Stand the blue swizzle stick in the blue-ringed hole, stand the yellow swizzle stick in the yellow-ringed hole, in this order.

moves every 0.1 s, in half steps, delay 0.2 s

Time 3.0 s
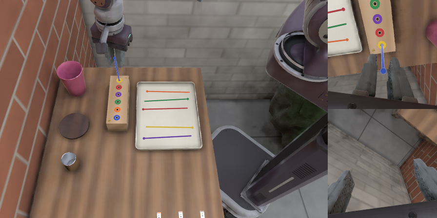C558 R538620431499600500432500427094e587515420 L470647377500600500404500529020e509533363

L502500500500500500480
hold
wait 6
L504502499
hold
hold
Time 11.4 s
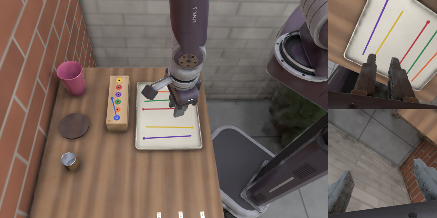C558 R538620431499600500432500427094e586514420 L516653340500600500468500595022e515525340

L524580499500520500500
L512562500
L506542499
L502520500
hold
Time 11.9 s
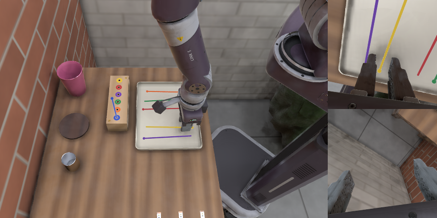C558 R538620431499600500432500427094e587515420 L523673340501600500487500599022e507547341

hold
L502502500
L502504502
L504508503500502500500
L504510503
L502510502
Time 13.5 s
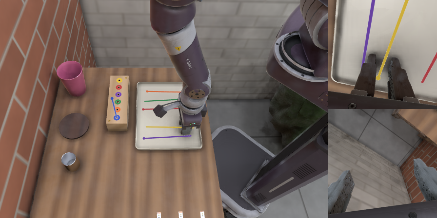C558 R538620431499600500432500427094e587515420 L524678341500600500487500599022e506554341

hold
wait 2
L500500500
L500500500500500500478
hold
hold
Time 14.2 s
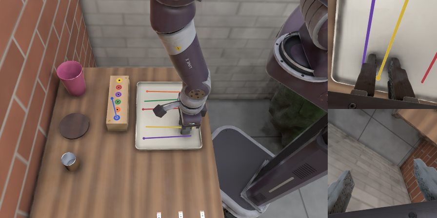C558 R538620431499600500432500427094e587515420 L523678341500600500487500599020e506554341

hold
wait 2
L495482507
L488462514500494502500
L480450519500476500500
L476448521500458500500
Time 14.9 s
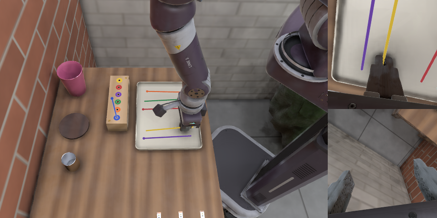C558 R538620431499600500432500427094e587515420 L523676341500600500487500599002e506552342

L471446526500448500500
L468446530502444504500
L466450531506448513500
L465456529509452525500
L465460527514456530500
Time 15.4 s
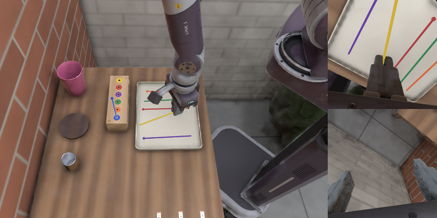C558 R538620431500600500432500427094e587515420 L516662347498600500452499588002e510536349

L463462529516456532500
L463464529520458530500
L463464529524458529500
L465466529526460529500
L465468529530460526500
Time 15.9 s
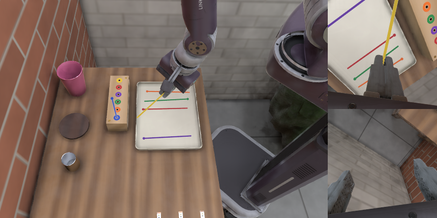C558 R538620431500600500432500427094e587515420 L506650355471596506424473559002e518527353

L467472528531462524500
L467474528533462524500
L469476524533462522500
L469478522535460520500
L471480522535462520500
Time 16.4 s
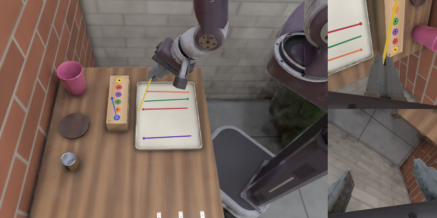C558 R538620431499600500432500427094e587515420 L496642363445582515419443517002e522526357

L473480522537462520500
L474482519537464520500
L474484519537464522500
L476486517537464522500
L478488517539466519500
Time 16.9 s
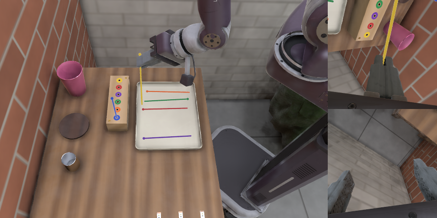C558 R538620431499600500432500427094e587515420 L487636368426565516434433468002e523530363

L478490515541468521500
L477490513541470523500
L479492513541470523500
L479492513543472523500
L481494510543476525500
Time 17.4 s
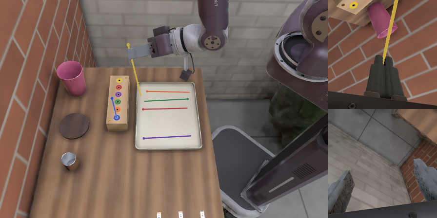C558 R538620431499600500432500427094e587515420 L480632373411544510463442427002e526539372

L481496510543480525500
L483498510546484526500
L485502508546486526500
L487504506543490525500
L489504505537494522500
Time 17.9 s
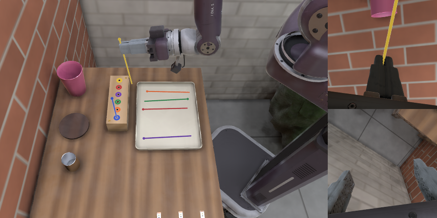C558 R538620431499600500432500427094e587515420 L475630376402519503492473404002e528552378

L490512503522498515500
L490518501509500507500
L494514501
L498506500
hold
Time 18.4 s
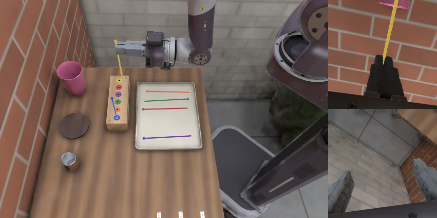C558 R538620431499600500432500427094e587515420 L471633377400502501499500400002e527564380

hold
hold
L500506498500500502500
L499508496
L499510494500500502500
L497510494500500502500
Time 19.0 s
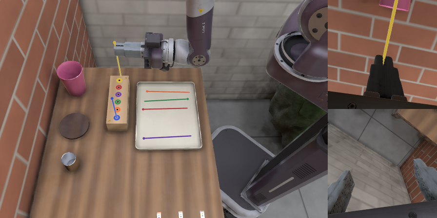C558 R538620431499600500432500427094e587515420 L470633377400502501499500400002e527565379

L498510496500500502500
L499510496
L502512498
L502512500
L502512500
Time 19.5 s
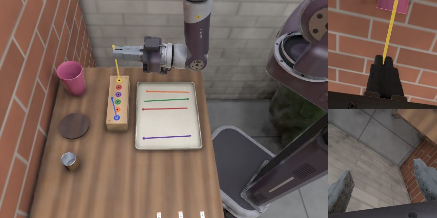C558 R538620431499600500432500427094e587515420 L469636376400500501499500400002e526568378

L502512500
L502512500
L502512500
L502514500
L502512500
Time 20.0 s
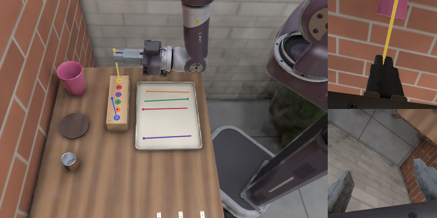C558 R538620431499600500432500427094e587515420 L469639376400500501499500400002e526571378

L502512500
L502512500
L502512500
L502512500
L502512500
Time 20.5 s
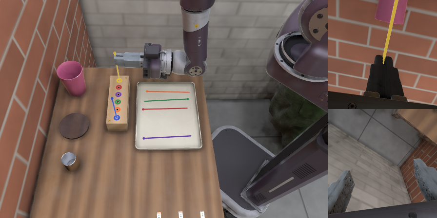C558 R538620431499600500432500427094e587515420 L469642376400500501499500400002e526574378

L502512500
L502512500
L502514498
L502512498
L502508500
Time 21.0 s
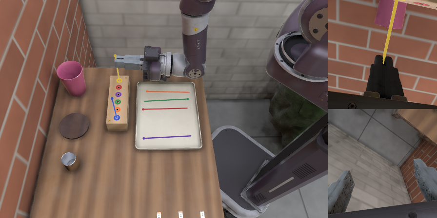C558 R538620431499600500432500427094e587515420 L469645376400500501499500400002e526577378

L502508500
L502508500
L502502500
hold
hold
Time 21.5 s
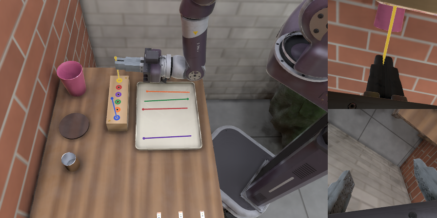C558 R538620431499600500432500427094e587515420 L470647376400500501499500400003e526579378

hold
hold
hold
L500500500500500500515
L502500500500500500512
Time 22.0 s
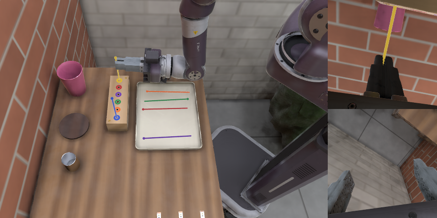C558 R538620431499600500432500427094e587515420 L469647376400500501499500400002e526579378

hold
L502502500
hold
hold
L504500499
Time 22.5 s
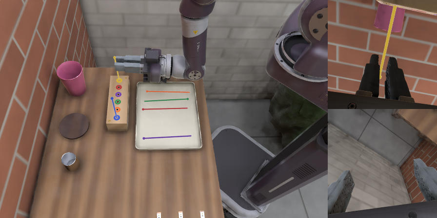C558 R538620431499600500432500427094e587515420 L469647376400500501499500400014e526579378

L520498499
L542494499502500500513
L560476498
L570456499500500502524
L570446499
L560448498500500502504
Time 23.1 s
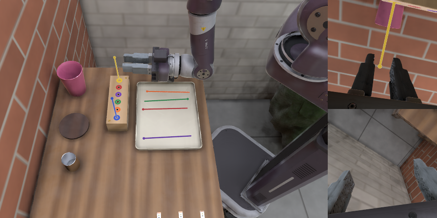C558 R538620431500600500432500427094e587515420 L477644376400501501499501400028e530576382

L544460500
L530474500
L516486500
hold
hold
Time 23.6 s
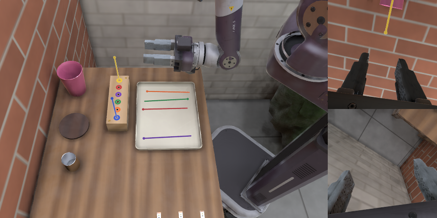C558 R538620431500600500432500427094e587515420 L491632376400500502498500400042e542566388

hold
hold
hold
hold
hold
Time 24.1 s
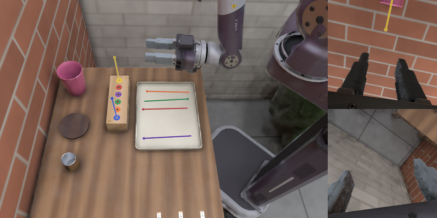C558 R538620431499600500432500427094e587515420 L492631376400500501499500400042e543566388

hold
hold
hold
hold
hold
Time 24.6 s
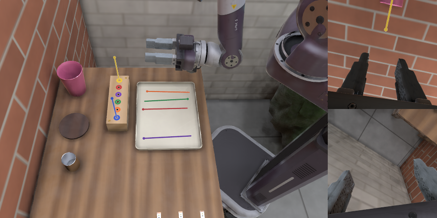C558 R538620431499600500432500427094e587515420 L492631376400500501499500400042e543566388

done
